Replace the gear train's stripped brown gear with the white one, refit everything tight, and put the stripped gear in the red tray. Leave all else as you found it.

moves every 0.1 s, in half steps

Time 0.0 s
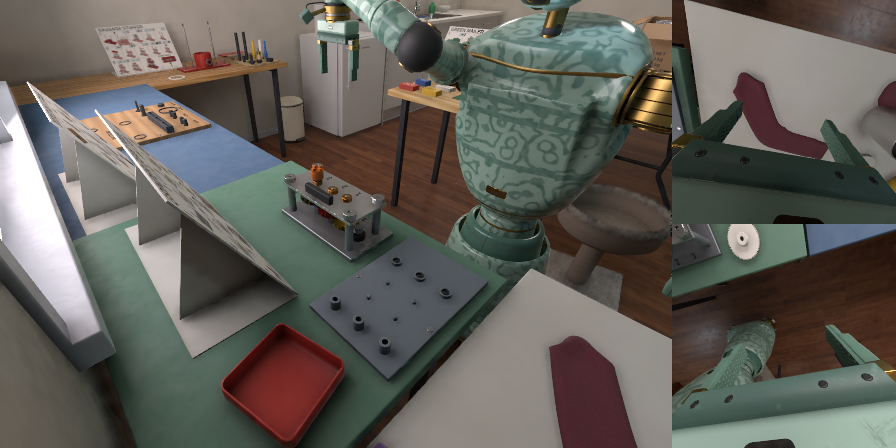C536 R501549491500600500435500576110e542523440 L612575307500600501565500424110e676537336

R501500502 L501498502
hold
B502499499
B505498498
B508498496
B510497495
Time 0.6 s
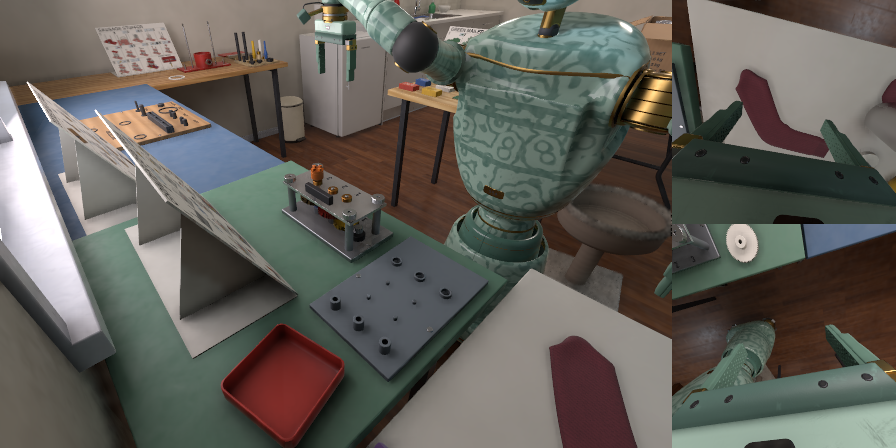C536 R499549491500600500436500577110e540524440 L608574307500600501564500423110e673537335

B513497494
B515496494
B517495493
L500500500 B518494492
B520494491
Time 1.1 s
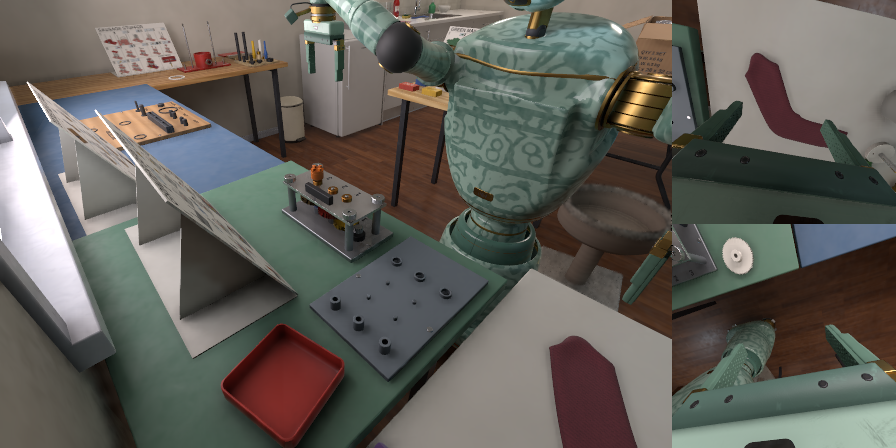C536 R492549491500600500438500578110e532524439 L597574305500600501562500422110e662537331

B521494490
B522494490
B523493490
B524493489
B523493489
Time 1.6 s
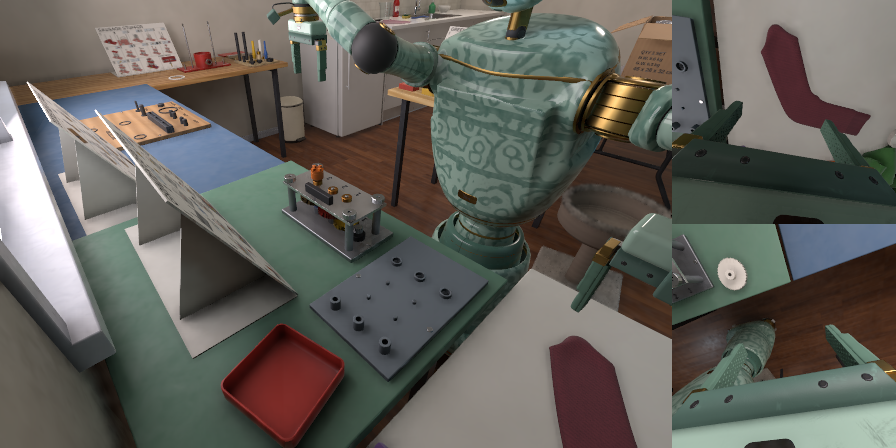C536 R480549492500600500441500581110e519524438 L578574301500600501559500419110e646537326

B524493489
B523493490
R500498500 B523493490
B522493490
B520494490
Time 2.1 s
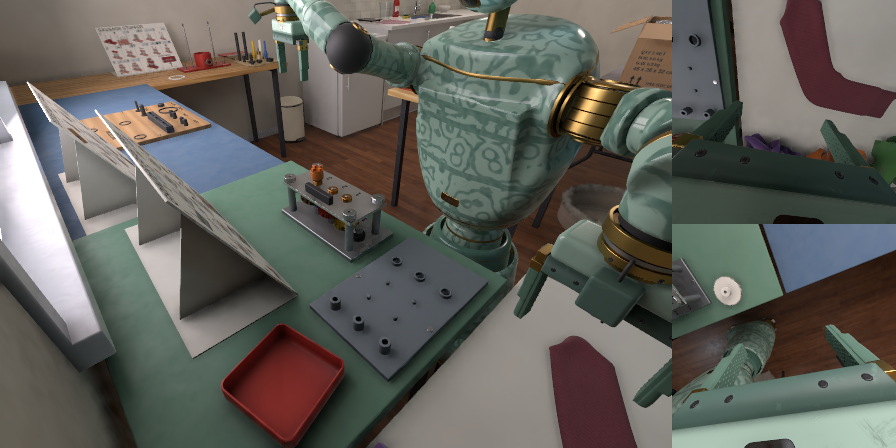C536 R469549493500600500444500583110e506523438 L560575299500600501556500417110e628537321

B519495491
B517495492
B516495493
B513496494
B511497495
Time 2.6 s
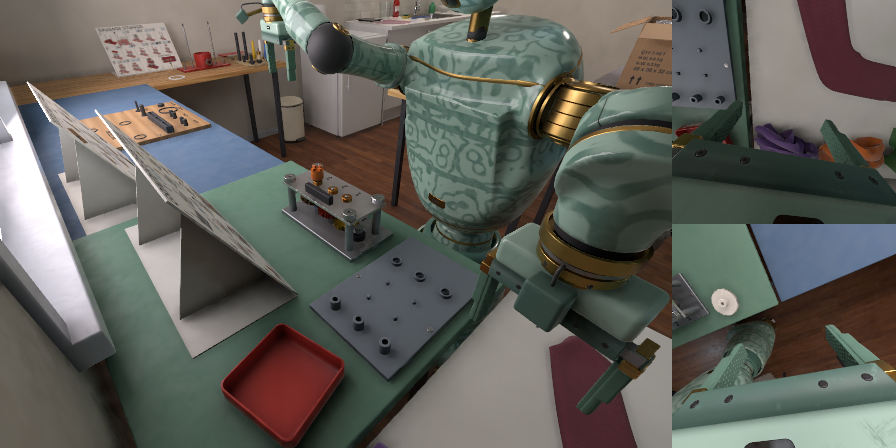C536 R462549494500600500446500584110e497523439 L547575298500600501554500416110e615537318

B509498496
B506498498
B503499499
hold
hold
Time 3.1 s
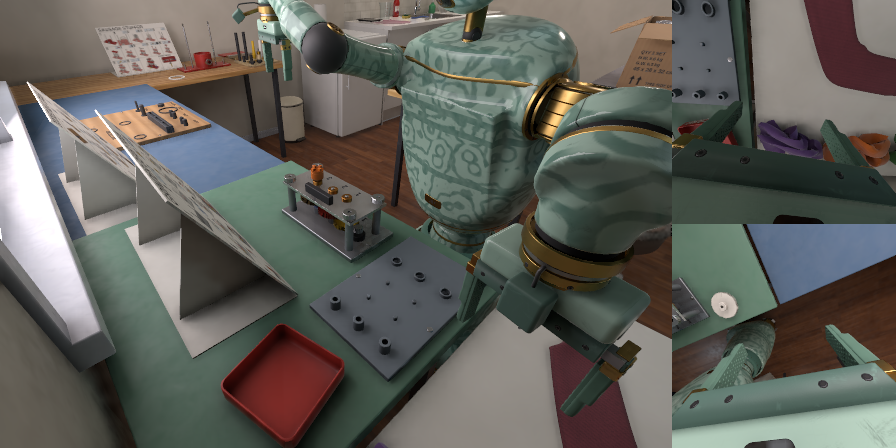C536 R460549495500600500447500585110e494523439 L544574298500600501553500415110e611537317

hold
hold
hold
R504498507502502499500
R506496517506508499500
R511492530510514497500
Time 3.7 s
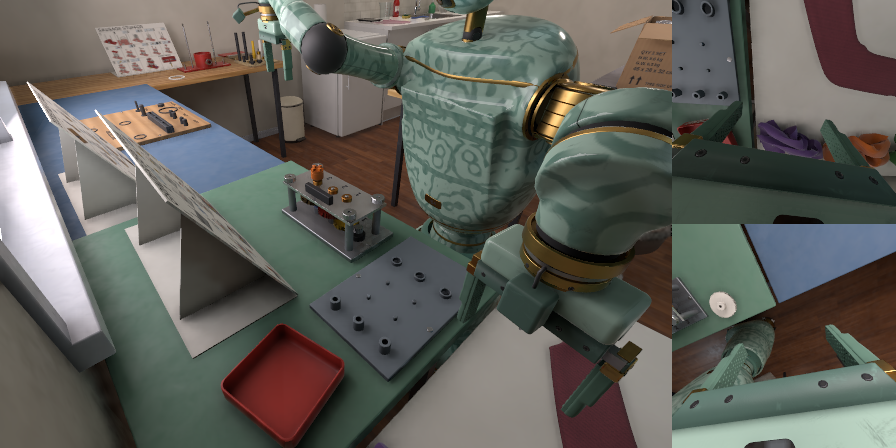C536 R461548496500600502449498586110e493524439 L544575298500600501553500415110e612537317

R517488543513518496500e477514516
R524484553520524495500e471524519
R531478563524532495500e463534525
R540470567530538492500e460536531
R550464569533542490500e459542534
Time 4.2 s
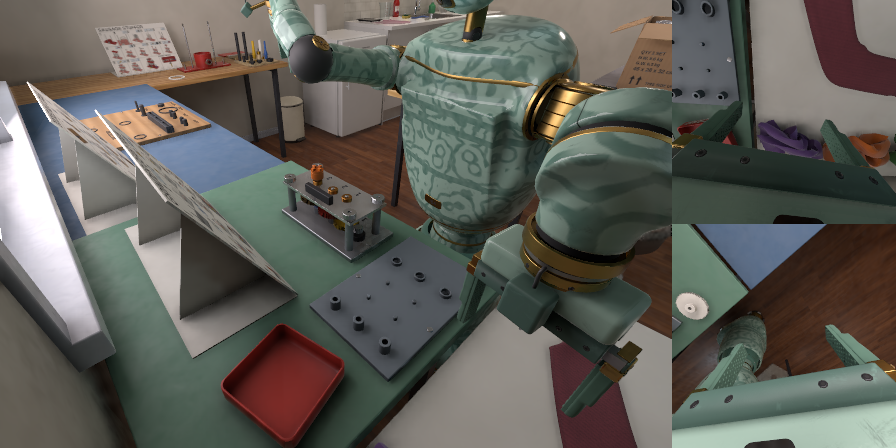C536 R466544508506598517467486593110e485530445 L544575297500600501553500415110e612537317

R560454566539546489500e456548542
R568444560547552490500e453558550
R573438544553556489500e455564558
R579432523557560489500e458570563
R581426502563562491500e462572572
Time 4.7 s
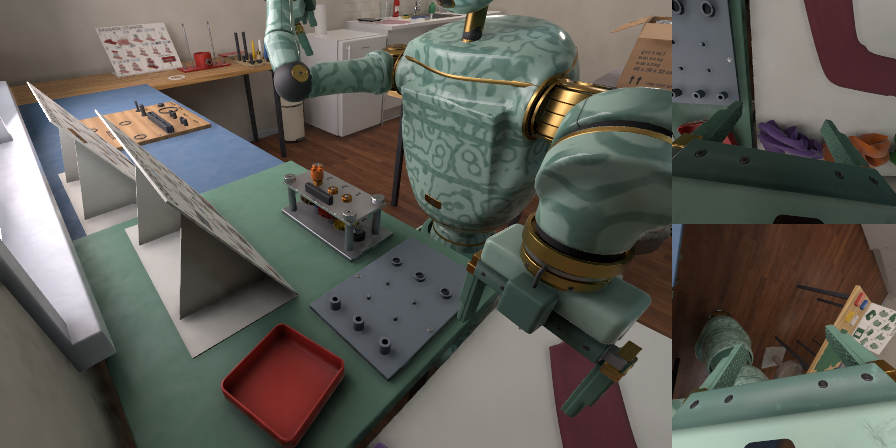C536 R482531523528584547507449586110e474545458 L544574298500600501553500415110e612537317

R578426477570564492500e468576579
R571432449575566494500e474578587
R561446421581564496500e482580594
R550466397586562498500e491576598
R534476361597566501500e498562586
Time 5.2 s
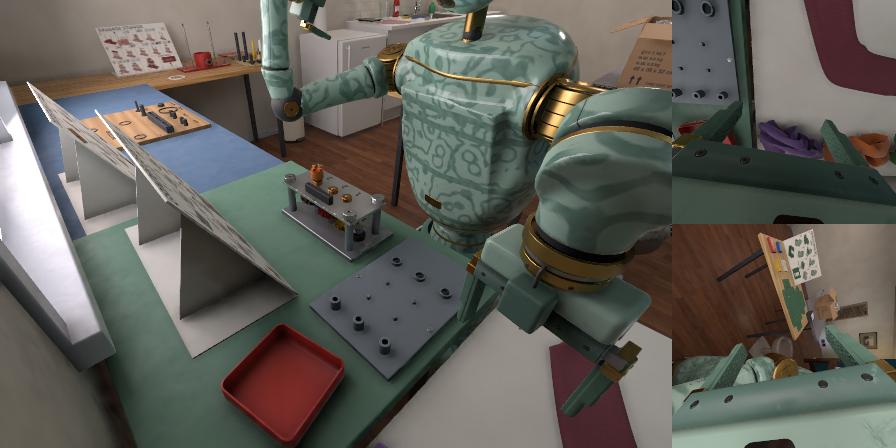C536 R501514511563543565539410521110e468564480 L544574298500600501553500415110e612537317

R512474300613580511500e500528545
R504490248628592524500e497498517
R529540253625598536500e492484533
R549586293607592550500e486470552
R544598337588574561500e483444533
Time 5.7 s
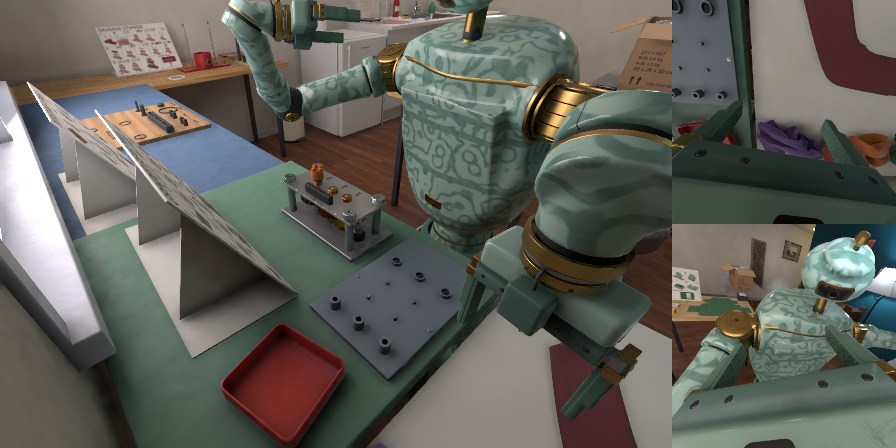C536 R509519452598513518521467408110e466565490 L544575297500600501553500415110e612537317

R526596369575556566500e484422504
R508598386568552569500e488412495
R485600407562554570500e493414495
R462596427552556568500e497416499
R443590443545556567500e501422502
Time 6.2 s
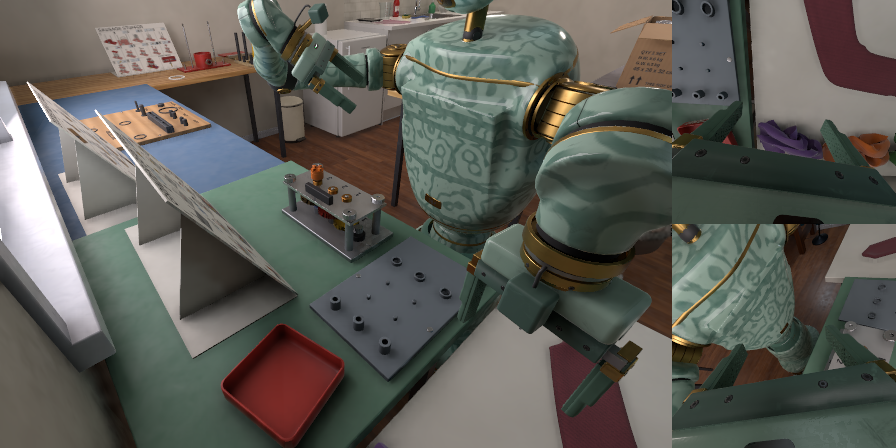C536 R510545424577564498476526407110e464544490 L544574298500600501553500415110e612536317

R427580460538554564500e504426503
R416568475532552560500e506432504
R408554485526550556500e509434509
R411538495521546552500e511440508
R414528502517540547500e511450508
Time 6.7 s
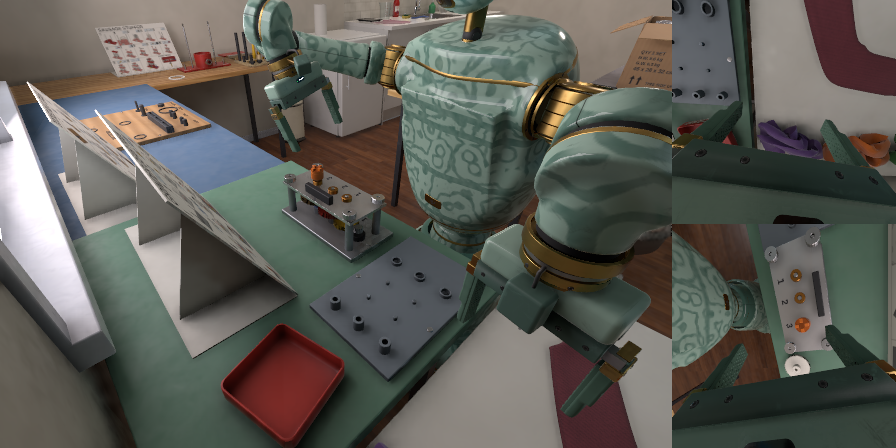C536 R488563418533594495425524438110e465528491 L544574298500600501553500415110e612537317

R420518506512534543500e510460506
R428510509509530536500e509466504
R441502511508524530500e510466506
R456498511504518522500
R470498508504512516500
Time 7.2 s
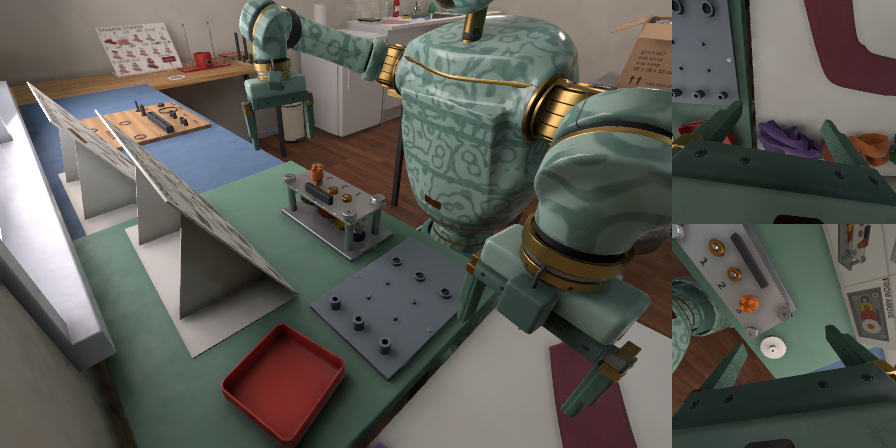C536 R471566420504600499408504460110e468519493 L544575298500600501553500415110e611537317

R484498504503506510500
R494498501
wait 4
R503498501
hold
hold
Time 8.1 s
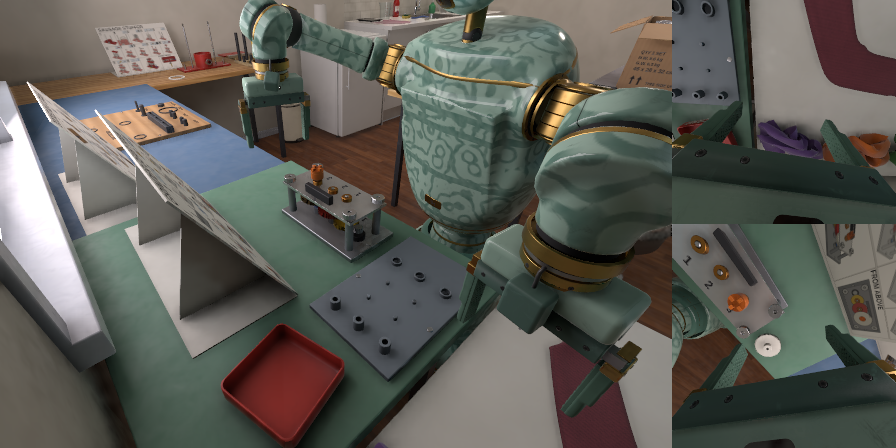C536 R469566421500600500407500463110e468518493 L544575298500600501553500415110e612537317

R506504495498514501460 L497498517500522500460
R513512487497528499460 L493498535500550500460
R518518482499536498460 L488496557500580500460
R518520482500538500500 L482496571500602500462
R513514487498530501500 L481496579500614500500
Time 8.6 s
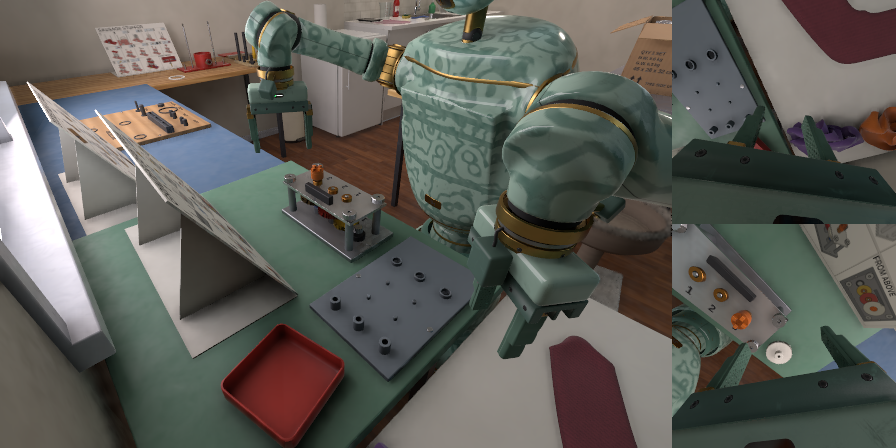C536 R471569418500600500402500482098e467521490 L542574306500600500514500401053e611538317

R510510493498518501460 L481496583500618500500
R504504498499508498469 L483496582500616500500
L481496583500616500500
R500498500500500500500 L480498581502616499500
L480498581502618499500
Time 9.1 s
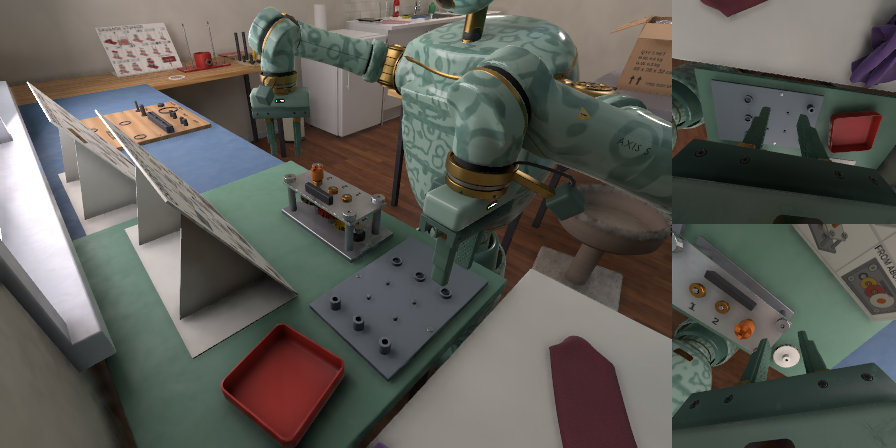C536 R473571416500600499400500494039e467523489 L537573327500600500420500440039e603540316

L482496580500616500500e457502503
L483496582500616500500e458490505
L481494583500616500500e454486507
L482496580500616500500e449490510
L481498583500618500500e444494512
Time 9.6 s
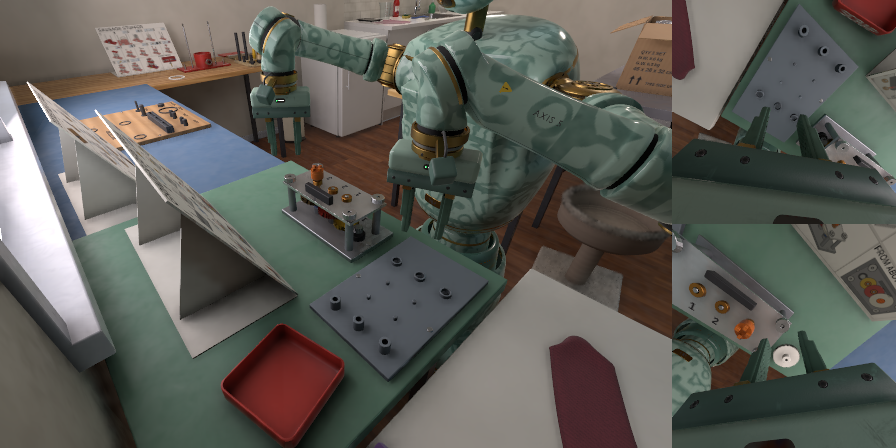C536 R473571416500600500400500494039e467522488 L531573351500600500414500550039e591539318

L482496580500616500500e439492517
L482496580500616500500e436492520
L483496582500618500500e436492523
L481496583502618499500e435498526
L480496581502616499500e433498531
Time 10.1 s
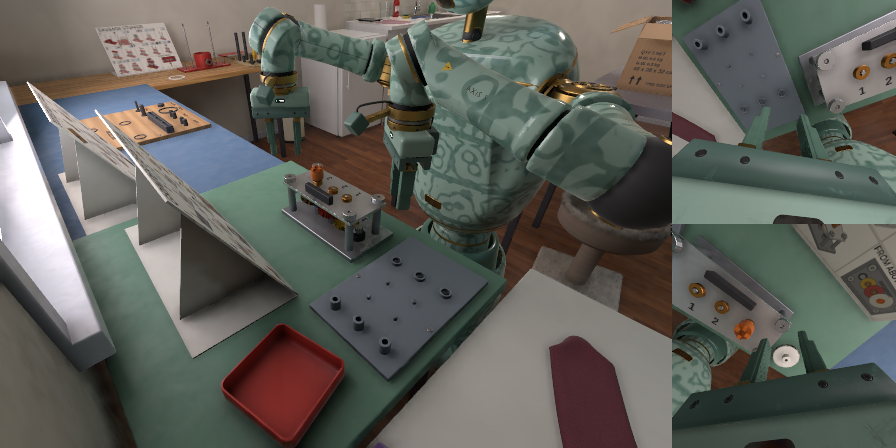C536 R473571416500600500400500494039e467522488 L525572372500600499502500600039e574537323

L482496580500614500500e435494535
L482496576500610500500e438494537
L484496566500596500500e446498536
L489496555503578501500e458498532
L494498537503552501500e476498519
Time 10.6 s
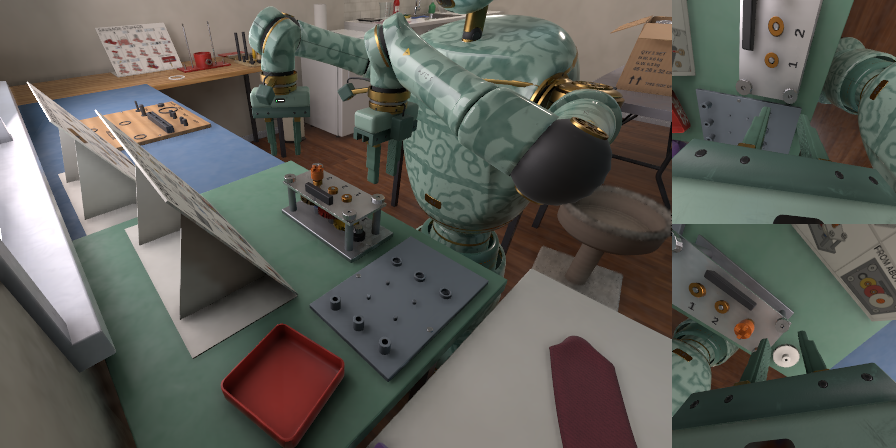C536 R473571416500600500400500494039e467522488 L521571390500600499581500559039e559536332

L495498522500532500500
L498500510500514500500
hold
hold
hold
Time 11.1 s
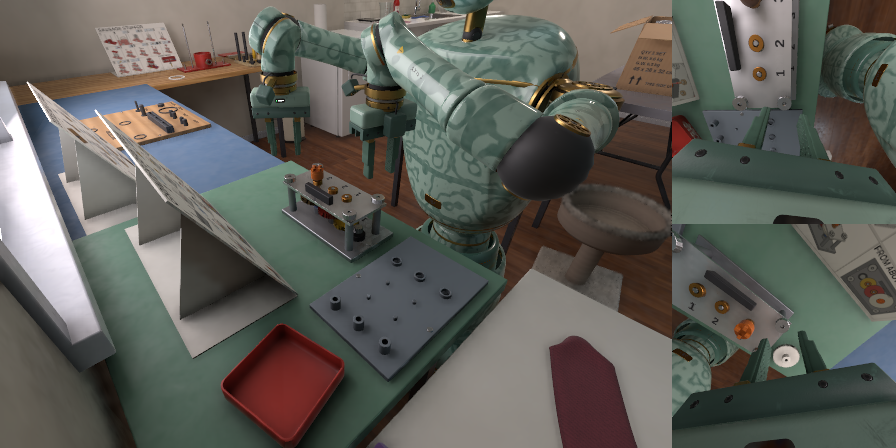C536 R473571416500600500400500494039e467522489 L520571393500600500588500547039e557536334

hold
hold
hold
R503516501500506500500 L503514501500526500500
R505534502500514500500 L503532501500552500500
R504548500500518500500 L502546499500568500500
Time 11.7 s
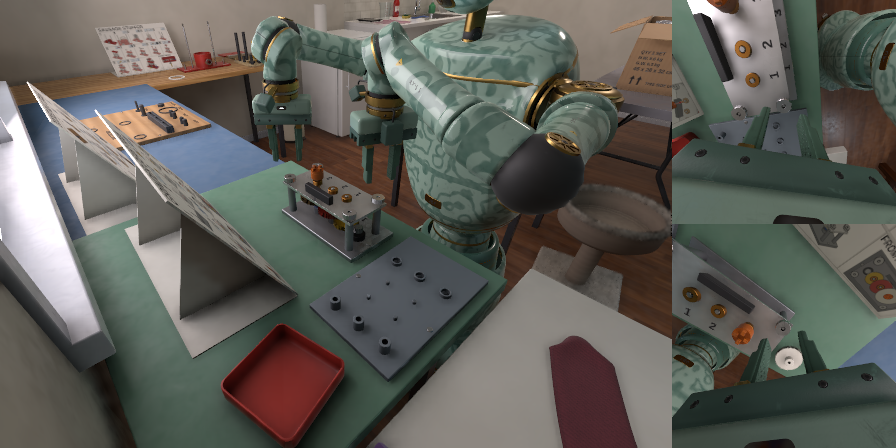C536 R473575416500600500400500500039e466525489 L520576393500600500597500525039e556540334

R503550501500518500500 L502548499500570500500
R503546501500512500500 L503546501500550500500
R503538501 L501538502498524501500
R503528501 L500530500498508501500
R502518499500500500474 L502520499500502500474
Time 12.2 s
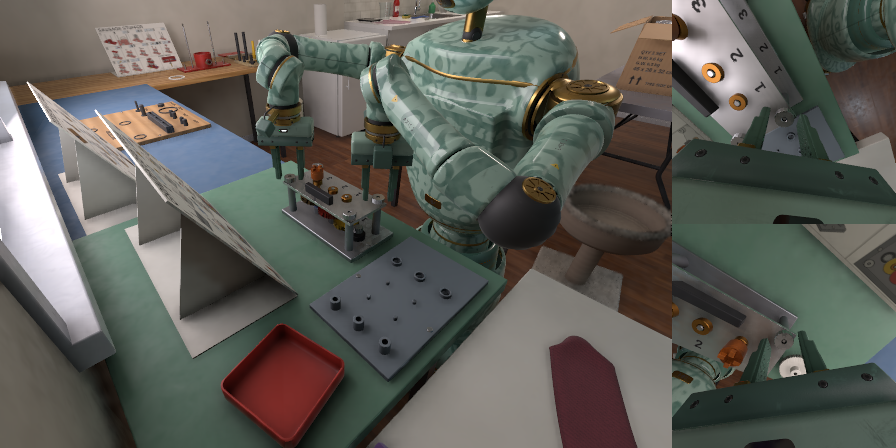C536 R474586416500600500400500507039e465532489 L520586393500600500600500493039e556554335

R502510499 L502510499
hold
hold
R503500501500492500500 L500502500500492500500
R503500501500452500500 L500502500500452500500
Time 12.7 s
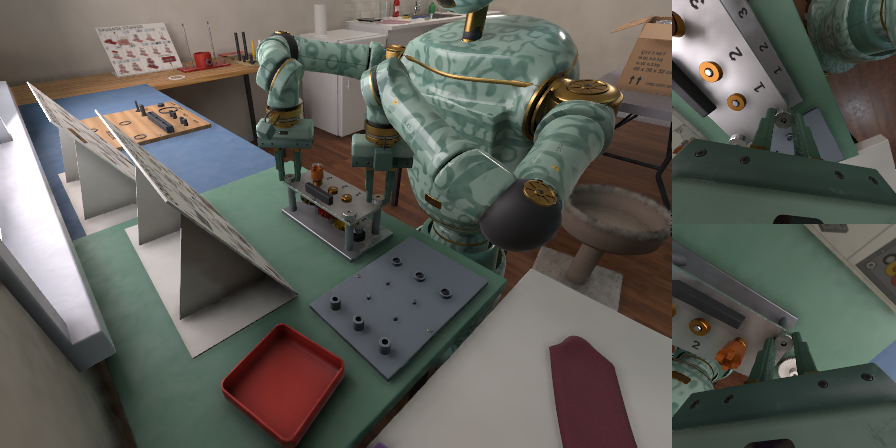C536 R473586416500600500400500502024e465532488 L520586393500600500600500499025e556555335

R503500501500406500500 L500502500500406500500e504470491
R503500501501382502500 L502502499500382500500
R503500501501376502500 L502502499500376500500
R503500501501378502500 L503502501500378500500
R503500501501376502500 L503502501500376500500
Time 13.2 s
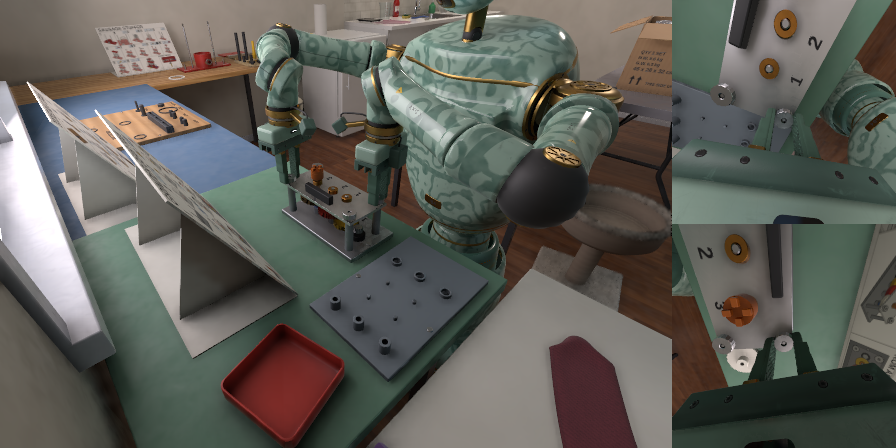C536 R473586416500600499439500421024e466528489 L520586393500600500561500579025e558544332

R503500501501376502500 L503502501500376500500e507456496
R504500503501376502500 L503502501500376500500
R504500503501378502500 L503502501500378500500
R504500503501376502500 L504502503500376500500
R504500503501376502500 L504502503500376500500
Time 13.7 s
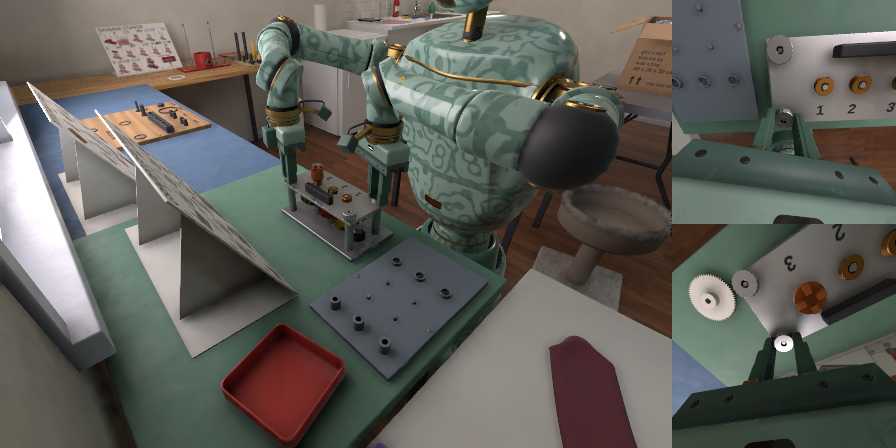C536 R473586416500600499552499415024e467524488 L520586392500600499447500585025e560531333

R504500503503376501500 L504502503502376499500
R504500503503376501500 L504502503502376499500
R504500503503378501500 L504504503500378500500
R504500503501378502500 L504504503500378500500
R502500504501378502500 L504504503500378500500
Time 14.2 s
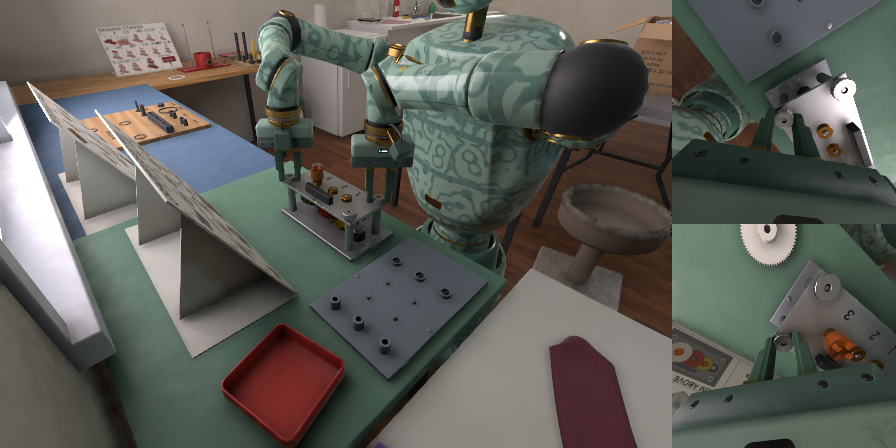C536 R473586416501600499600499508024e467521488 L520586392500600500400500491025e562518335

R502500504502378504500 L504504503500378500500
R502500504502376504500 L504504503500376500500
R502500504502376504500 L504504503500376500500
R502500504501376502500 L504504503500376500500
R502500504501378502500 L504504503500376500500
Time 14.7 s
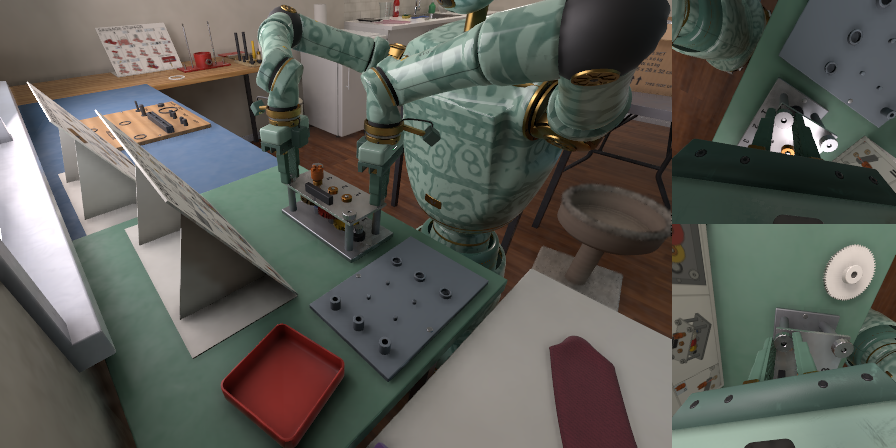C536 R474586416500600499537500593024e468519488 L520586392500600500463500407025e564505341

R502500504501378502500 L504504503500376500500
R502500504501378502500 L504504503500378500500e503460534
R501500502501378502500 L504504503498378501500e500480518
R501500502501376502500 L504504503498376501500e500494504
R501500502501384502500 L504504503500384500500e499498503
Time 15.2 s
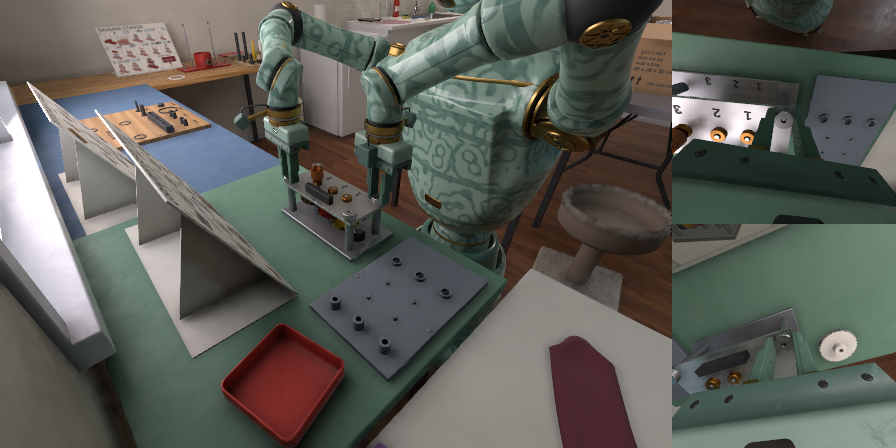C536 R474586416501600499443501582024e469517488 L520586392500600500557500418025e565498347

R501500502501428502500 L504504503500426500500
R501500502501472502500 L504504503500470500500e497502499
hold
L503504501502498499500
hold
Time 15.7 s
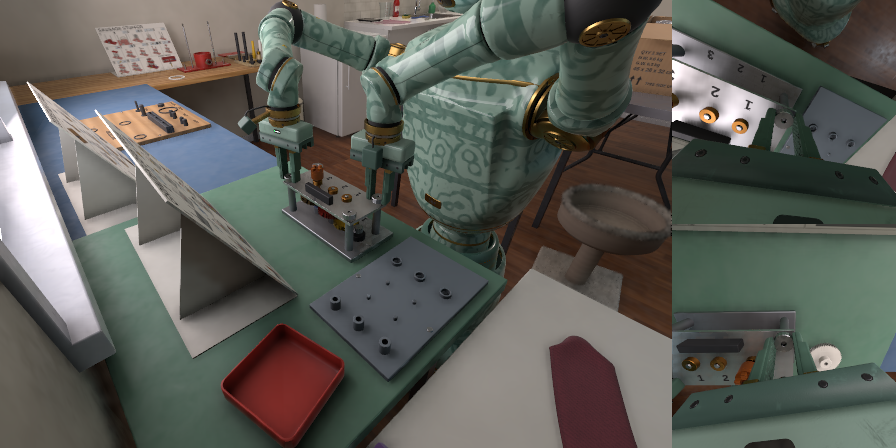C536 R474586416501600499420501560024e469517488 L520586392500600499581500441025e565497347

hold
L500500500500500500500
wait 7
R501500502501508502510 L501500502500508500510
R501500502500550500508 L503502501500548500508
R501500502500594500500 L503504501500592500500
R500500500500618500500 L503502501502614499500
